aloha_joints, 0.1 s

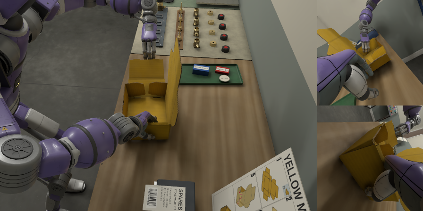R joints 119 53 -112 108 96 -20 -63, 534 -101 31, 54 9 -84, -13 99 2, 4, tips 15 40 122, 21 59 123, 5 59 124, -12 59 122. L joints 80 71 -53 87 132 -73 -81, 471 288 87, 3 -30 -95, -11 95 -31, 34, tips 15 -23 125, 21 -71 125, 3 -71 125, -13 -72 122. Torso joints 367. Base. Camera 604 -723 813, -5 70 -71, 100 9 1
[1.392, 1.243, -0.922, 1.524, 2.302, -1.276, -1.421, 0.35, 0.015, -0.023, 0.125, 0.021, -0.071, 0.125, 0.003, -0.071, 0.125, -0.013, -0.072, 0.122, 2.082, 0.928, -1.958, 1.879, 1.667, -0.345, -1.106, 0.04, 0.015, 0.040, 0.122, 0.021, 0.059, 0.123, 0.005, 0.059, 0.124, -0.012, 0.059, 0.122, 0.367, 0.000, 0.000, 0.000]

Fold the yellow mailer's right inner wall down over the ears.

[1.392, 1.243, -0.923, 1.523, 2.302, -1.276, -1.422, 0.35, 0.015, -0.023, 0.125, 0.021, -0.071, 0.125, 0.004, -0.071, 0.125, -0.012, -0.072, 0.122, 2.066, 0.949, -1.951, 1.895, 1.674, -0.317, -1.103, 0.00, 0.017, 0.062, 0.112, 0.020, 0.047, 0.119, 0.005, 0.049, 0.119, -0.012, 0.055, 0.120, 0.367, 0.000, 0.000, 0.000]
